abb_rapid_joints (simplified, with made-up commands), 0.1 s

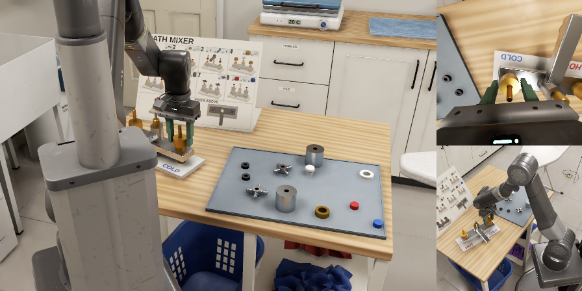R joints 33 39 93 0 47 -165, 412 -311 90, 0 0 -100, 75 66 0, 48. Torso joints 481. Base. Camera -660 67 737, 78 -36 -51, -42 -91 0
MoveAbsJ [33.5,39.4,93.4,-0.2,47.4,-164.8], v10, fine, tool0;
g_MoveTo 48.3;
Set_torso [481.1];
Set_base [0.0,0.0,0.0];

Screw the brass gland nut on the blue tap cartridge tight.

MoveAbsJ [33.5,39.2,93.6,0.4,47.1,-164.5], v30, fine, tool0;
g_MoveTo 34.3;
Set_base [-0.1,0.2,0.0];
